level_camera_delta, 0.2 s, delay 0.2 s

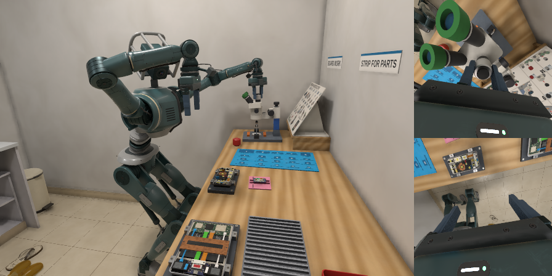R -61 152 885, 0 100 0, -23 0 -97, 110. L 319 206 1554, 4 100 0, 94 -3 34, 35. Base. Camera 484, -1 29 96, 100 5 0

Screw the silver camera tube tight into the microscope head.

R500500500 L500501501505599500466 B500500500
